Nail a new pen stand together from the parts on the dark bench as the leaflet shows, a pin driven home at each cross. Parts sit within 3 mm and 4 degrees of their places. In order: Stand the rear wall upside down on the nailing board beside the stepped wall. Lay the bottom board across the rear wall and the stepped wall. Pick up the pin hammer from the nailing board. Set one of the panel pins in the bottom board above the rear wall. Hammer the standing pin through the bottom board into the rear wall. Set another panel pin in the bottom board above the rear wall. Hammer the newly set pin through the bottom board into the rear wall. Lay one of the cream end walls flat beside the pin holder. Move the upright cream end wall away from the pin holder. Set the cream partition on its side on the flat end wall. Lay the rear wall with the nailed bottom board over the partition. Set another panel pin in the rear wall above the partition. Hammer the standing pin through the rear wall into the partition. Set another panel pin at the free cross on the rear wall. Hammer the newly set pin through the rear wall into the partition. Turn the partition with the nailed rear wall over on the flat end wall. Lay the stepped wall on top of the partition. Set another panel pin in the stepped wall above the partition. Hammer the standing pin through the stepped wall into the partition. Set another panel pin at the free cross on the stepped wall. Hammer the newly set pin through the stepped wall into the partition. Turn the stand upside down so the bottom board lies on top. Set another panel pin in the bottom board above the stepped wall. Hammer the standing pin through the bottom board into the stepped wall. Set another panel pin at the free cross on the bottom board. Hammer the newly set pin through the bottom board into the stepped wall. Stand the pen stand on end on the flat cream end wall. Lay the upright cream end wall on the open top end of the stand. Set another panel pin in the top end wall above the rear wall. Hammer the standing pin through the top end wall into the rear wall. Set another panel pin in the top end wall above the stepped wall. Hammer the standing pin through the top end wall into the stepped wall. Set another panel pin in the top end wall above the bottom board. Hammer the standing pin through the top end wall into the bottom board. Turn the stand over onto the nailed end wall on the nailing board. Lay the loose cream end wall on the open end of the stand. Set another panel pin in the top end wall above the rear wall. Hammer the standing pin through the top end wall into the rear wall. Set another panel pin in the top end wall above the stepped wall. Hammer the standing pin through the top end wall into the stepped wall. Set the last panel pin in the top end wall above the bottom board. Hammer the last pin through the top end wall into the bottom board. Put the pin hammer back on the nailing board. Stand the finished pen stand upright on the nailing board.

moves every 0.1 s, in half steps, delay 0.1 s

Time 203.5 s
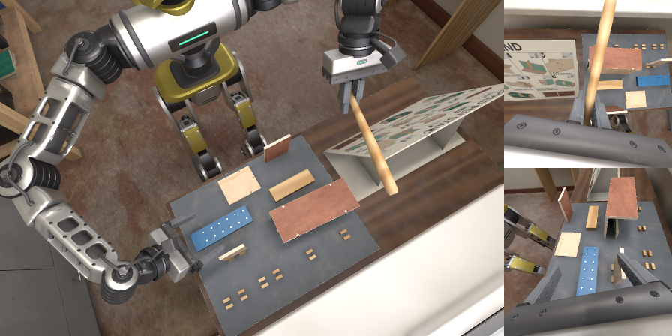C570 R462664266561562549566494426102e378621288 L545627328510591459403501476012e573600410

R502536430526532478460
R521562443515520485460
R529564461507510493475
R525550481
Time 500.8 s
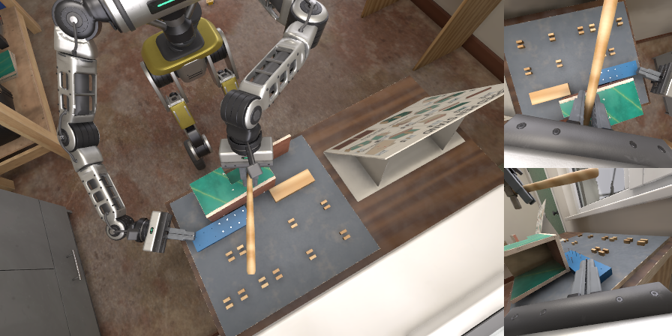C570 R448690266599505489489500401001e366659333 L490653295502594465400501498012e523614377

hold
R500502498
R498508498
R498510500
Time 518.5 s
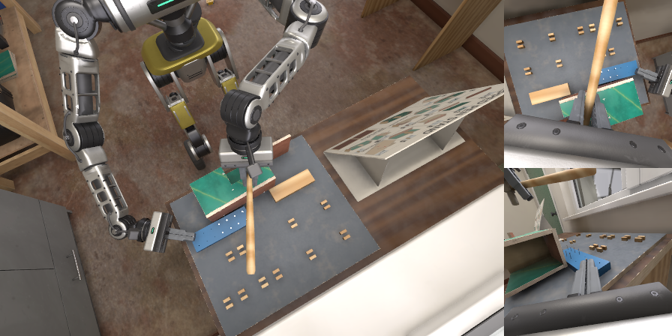C570 R447693266599503487487499401001e369661334 L490653295502594465400501498012e523614377

hold
R500500500500500500500
hold
hold
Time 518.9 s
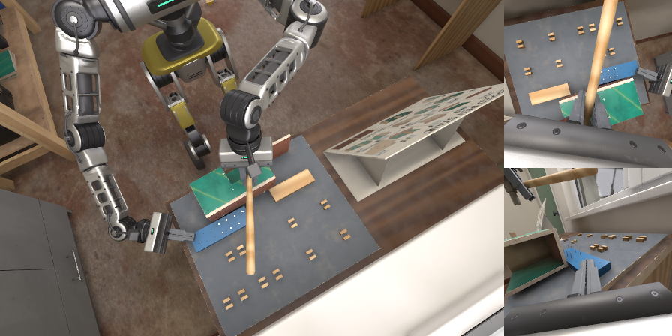C570 R447693266599502489489499401001e370661333 L490654295502594465400501498012e523614377

hold
R500502500500500500510
R500502500500500500508
hold
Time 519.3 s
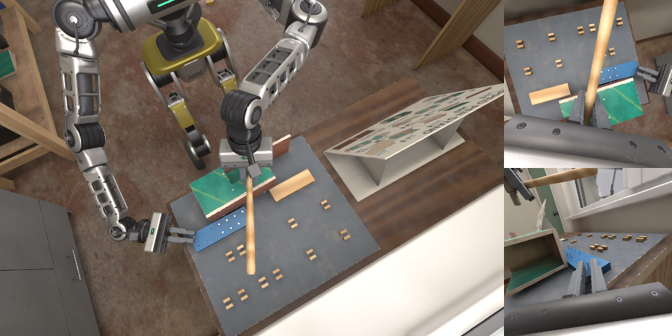C570 R447693266599502489489499401008e370661333 L490653295502594465400501498012e523614377

hold
hold
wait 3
R486504503501502504500
R475504505501502506504
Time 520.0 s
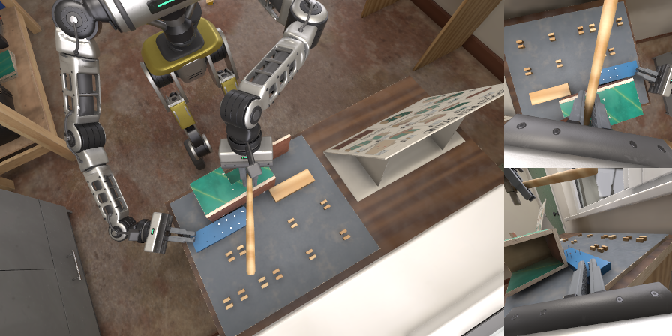C570 R447693266599503488489499401007e370661333 L490653295502594465400501498012e523614377

R472502504503496514500
R478500500503490526500
R485496497502482540500
R489490496501478547500
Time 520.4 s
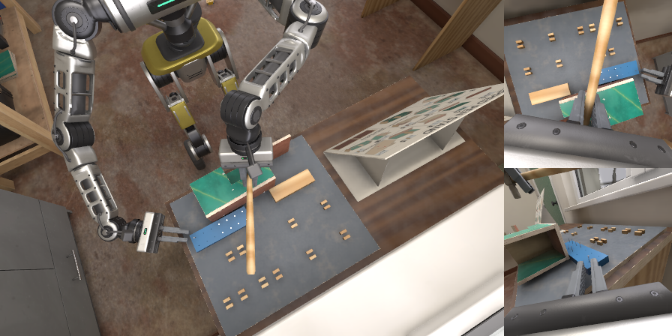C570 R441694267598517493493500400012e364658333 L490654295502594465400501498012e523614377

R489492496502480542500
R491496496502484532500
R495498497502492518500
hold
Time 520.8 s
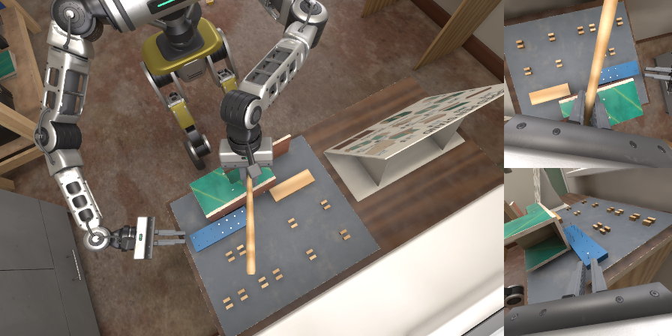C570 R440692266590543506506501400012e363647326 L490653295502594465400501498012e523614377

hold
hold
R515502501
R531504500500498498500
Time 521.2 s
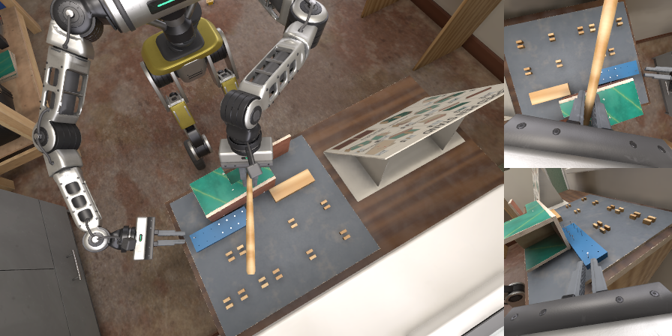C570 R440692266590544506506501400012e363646325 L490653295502594465400501498012e523614377

R537504501
R531506500
R518504498
hold
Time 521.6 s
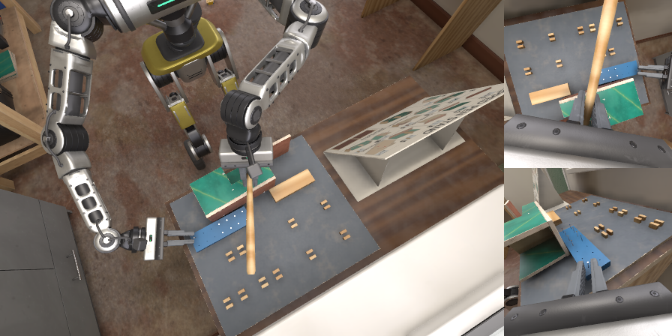C570 R447693266590543507507501400012e368647324 L490653295502594465400501498012e523614377

hold
R500500500500500500497
hold
R500500502500500500497
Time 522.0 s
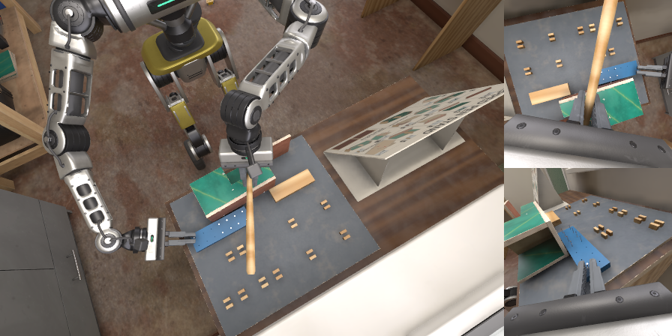C570 R447693266590543507507501400007e369647324 L490653295502594465400501498012e523614377

hold
hold
hold
hold
R500500500500500500497
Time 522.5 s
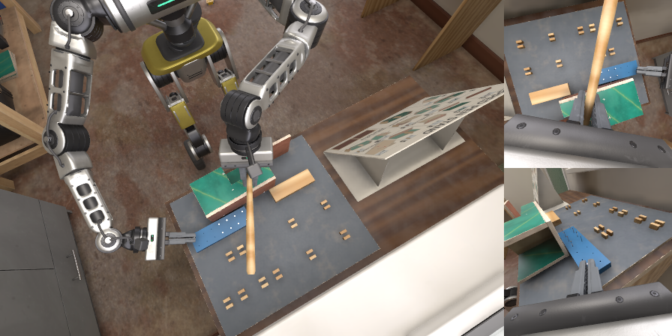C570 R447693266590543507507501400003e369647324 L490653295502594465400501498012e523614377

hold
hold
R500498500500500500506
R500490502
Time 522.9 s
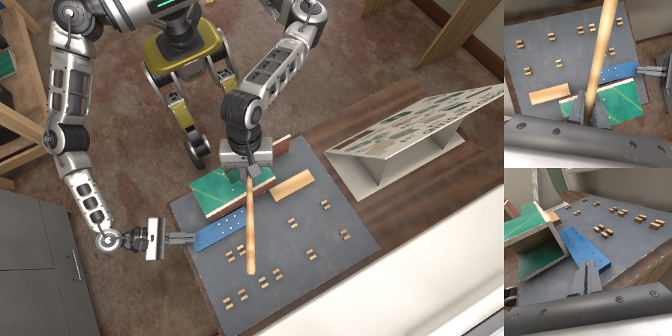C570 R447693266590543507507501400002e369647324 L490653295502594465400501498012e523614377

R499482504
R496482509500500500506
R494486511
R498492509
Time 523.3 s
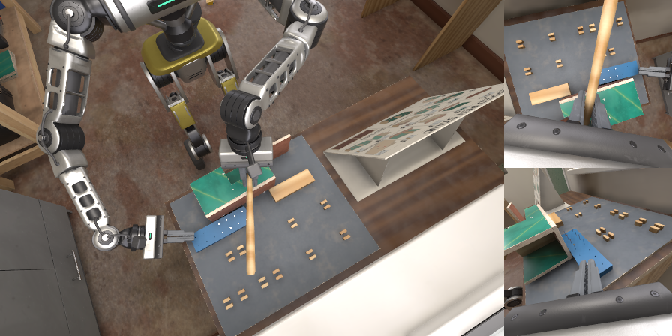C570 R446690267590543507507501400002e366646325 L490653295502594465400501498012e523614377

R498500502
R498520500
R498534500
R498532502
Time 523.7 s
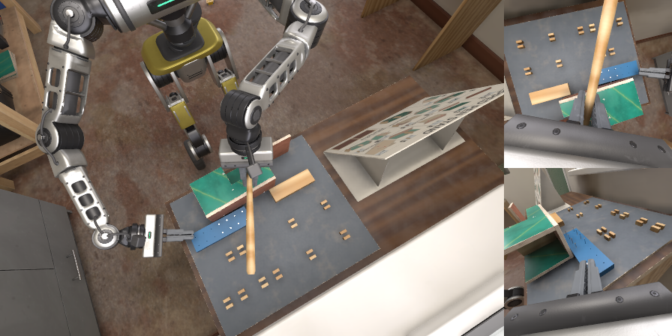C570 R446691267591542507507501400003e365647325 L490653295502594465400501498012e523614377

R496528503501500504506
hold
R498512500499500504490
hold
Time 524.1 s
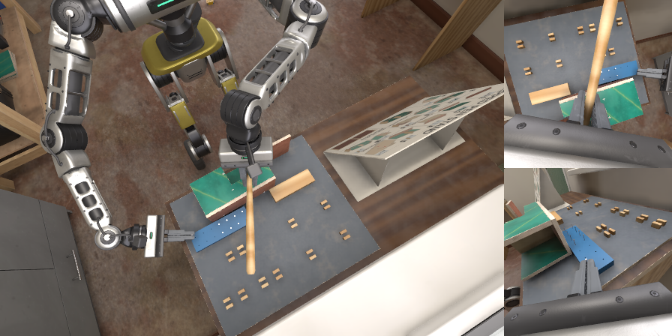C570 R446694267591542507507501400001e366648325 L490653295502594465400501498012e523614377

hold
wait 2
R500488502 L486504491
R500466502500498502500 L470510482
R502438500500496500500 L452516475
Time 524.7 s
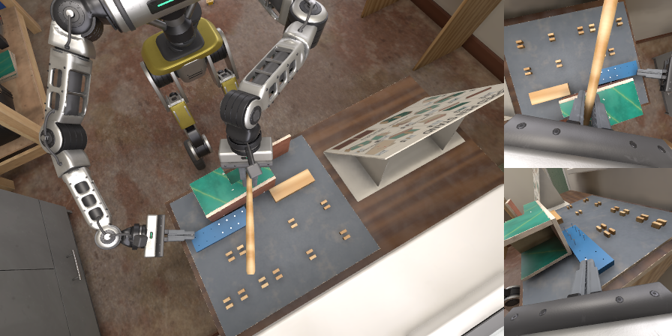C570 R446693268590543507507500400001e365648325 L489654294502594465400501498012e522614376

R500426502500494500500 L447518470
R508412511500490500500 L454516473
R519410523500486500500 L468512482498502500500
R542434549500484500500 L484506491
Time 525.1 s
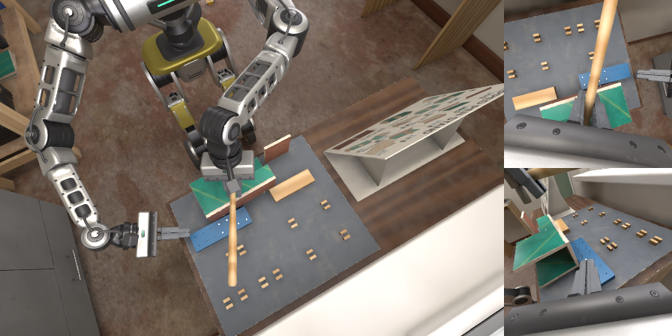C570 R447678269590543511511500401001e361641324 L479658288502594465400501498012e511614371

R563468571500482500500
R574490581500482500500
R576500581502482500500e521504494
R574508573502486500500
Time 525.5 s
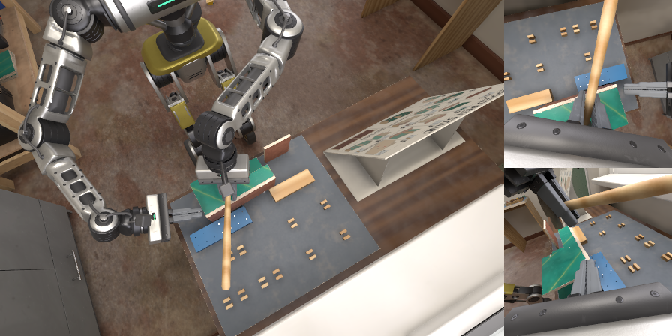C570 R459669282587543522524500403001e362639323 L477659287501593464400501499012e509615371

R569514559500490500500
R556516544
R540516529
R521510512
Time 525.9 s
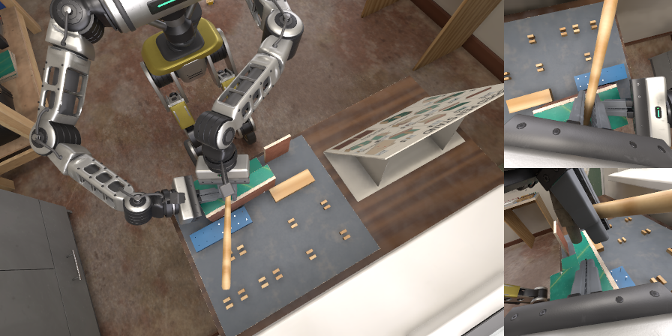C570 R473671295585543529531501405001e368641321 L477659287501593464400501498012e509615371

hold
hold
hold
hold
R499502504501500496500
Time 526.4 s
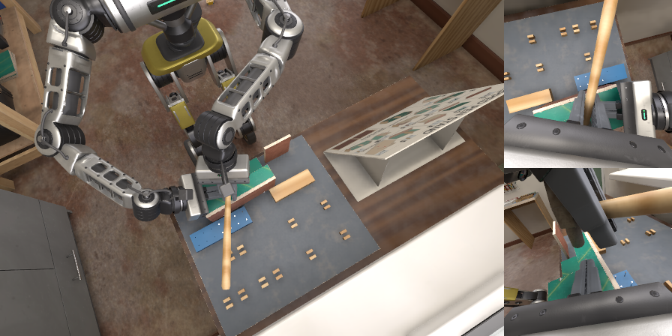C570 R476673296586543528531501405001e370642321 L477659287501593464400501499012e509615371

R499504506501500494500
R499508504
R500506500
R502504500
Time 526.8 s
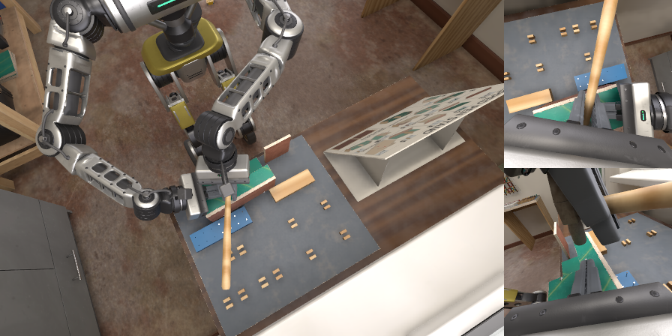C570 R476673297587541529531500405001e369644322 L477659287501593464400501499012e509615371

hold
hold
L500510500
L505564503502500498500
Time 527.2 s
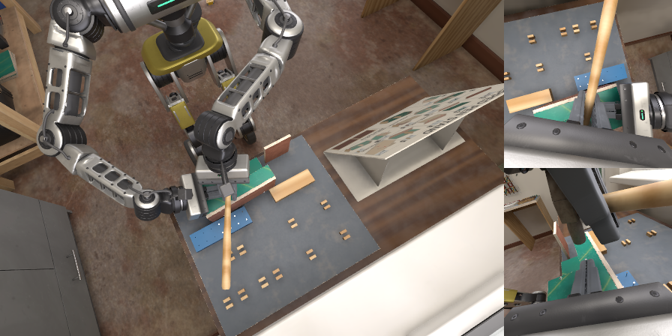C570 R476674297587541529531500405001e369644322 L477659287501593464400501498012e509615371

L507604505501500496500
R500504500 L502524502
L496446499
L499498494
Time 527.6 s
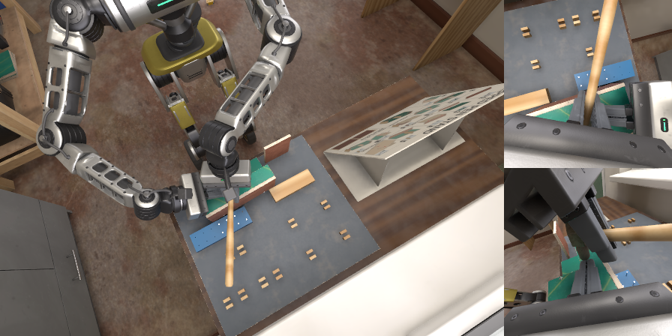C570 R476674297587541528531500405001e369644322 L477667288503594466400502499012e509619371

L505570503
L504522501
L498440498
L494446493
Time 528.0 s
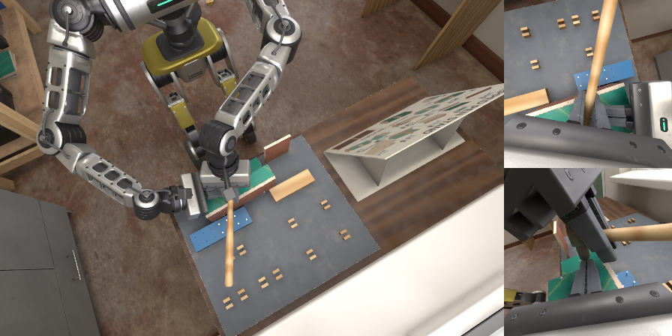C570 R476674297587541528531500405001e369644322 L477667288503594466400502498012e509619371

L496492501
L502536502
L504538499
L502528500
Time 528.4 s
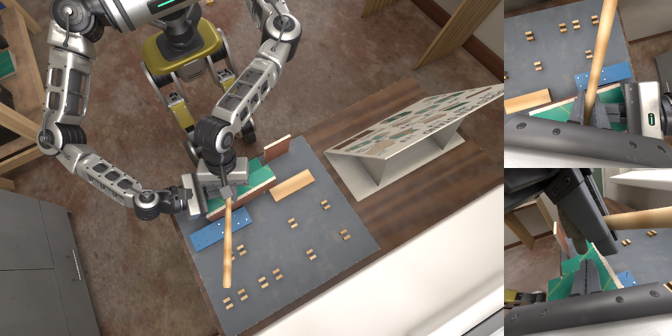C570 R476674297587540529531500405001e369644322 L477664287503594465400503499012e509617371

L500520500
hold
hold
hold
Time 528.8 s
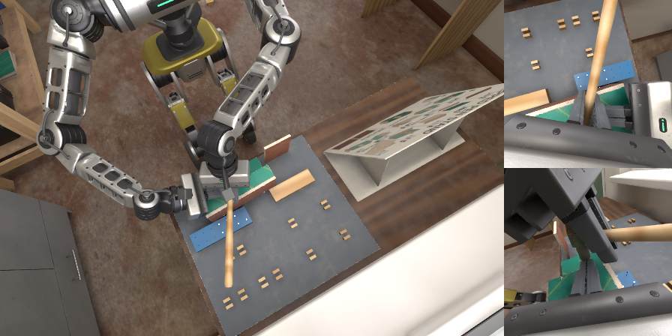C570 R476674297587541528531500405001e369644322 L477668288503594465400503499012e509619371

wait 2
L500488500
L500466500
L500450500
L498452502
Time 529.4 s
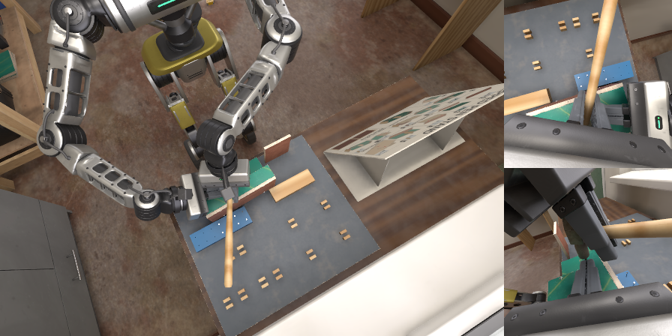C570 R476674297587540529531500405001e369644322 L477665288503594465400503498012e509617371

L498470500
L498488500
hold
hold
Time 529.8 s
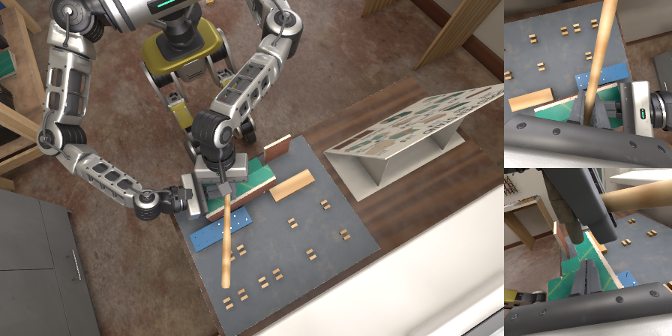C570 R476674297587540529531500405001e369644322 L477658288503594465400503498012e509614370

L497496495
L496494491
hold
L500510498
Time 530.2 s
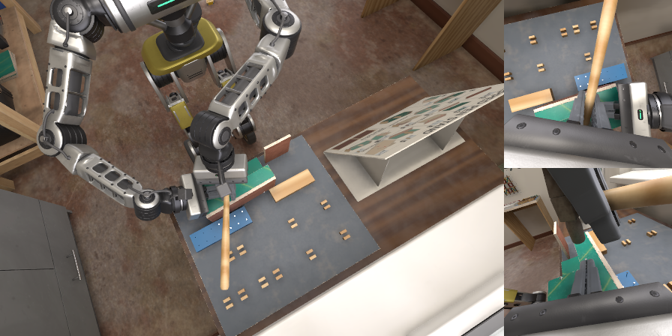C570 R476674297587540529531500405001e369644322 L476658287503594465400503499012e508614370

L507570503
L511614506
L504530501
L496436499
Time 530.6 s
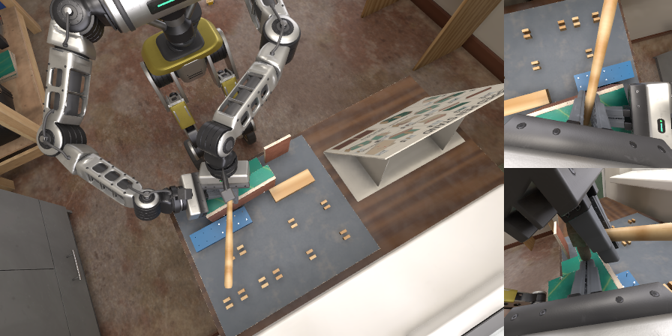C570 R476674297587541528531500405001e369644322 L477668287503593464400502499012e508619371

L494444491
L498492502
L503536504
L504540501
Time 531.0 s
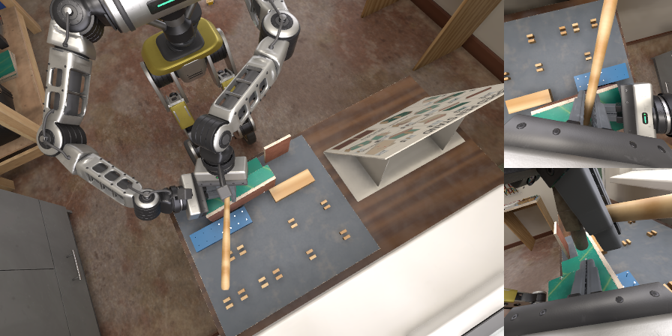C570 R476674297587540529531500405001e369644322 L476662287503594465400503499012e508616370

L502532500
L500520500
L500512500
hold
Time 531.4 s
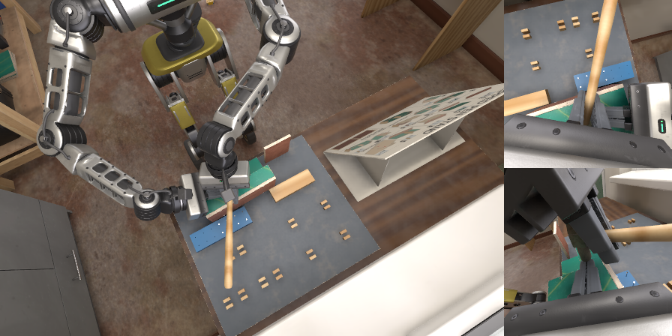C570 R476674297587541529531500405001e369644322 L477668287503594465400503499012e508619370

hold
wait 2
L500488500
L500466500
L500448500
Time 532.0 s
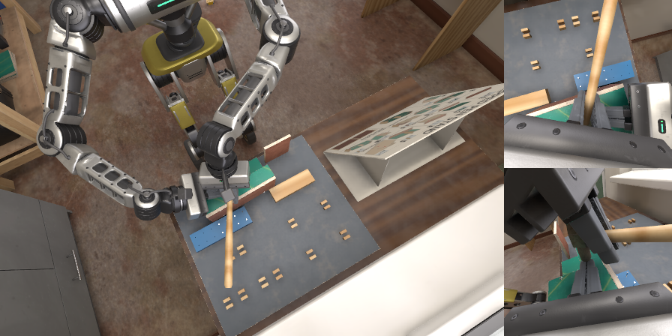C570 R476674297587540529531500405001e369644322 L477667287503594465400503499012e508618370

L500452502
L500470500500500502500
hold
hold
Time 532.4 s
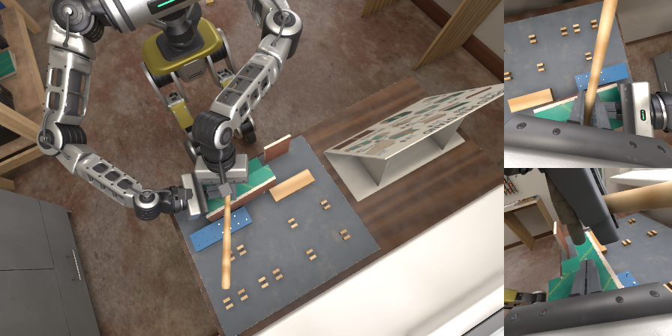C570 R476674297587540529531500405001e369644322 L477658287503594465400502499012e509614370

hold
L496490499
L493482495
L495484497
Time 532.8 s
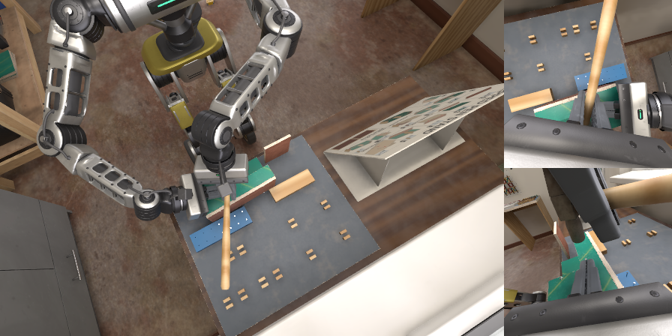C570 R476674297587540529531500405001e369644322 L476657287502594465400502499012e509613370

L500508500500498498500
L509580502
L511630506500500500500
L502534502
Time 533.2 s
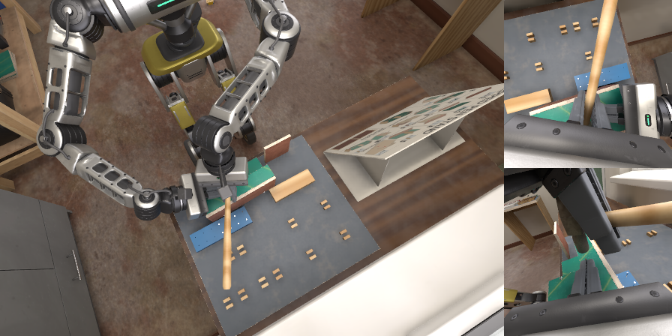C570 R476674297587540529531500405001e369644322 L477667287504594465400503498012e508616370

L493424497
L492434491
L498492502
L505544503
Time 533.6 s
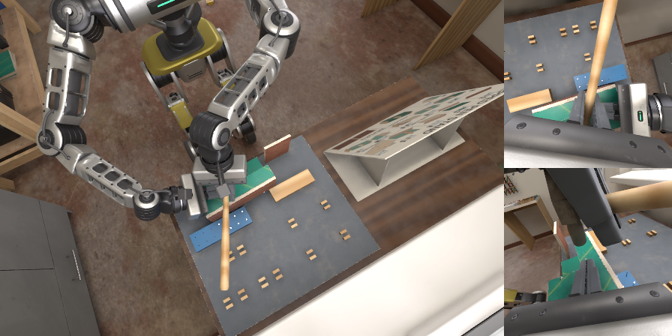C570 R476674297587540529531500405001e369644322 L476659287503593465400503498012e508614370

L506548501
L502538502
L500524500
hold
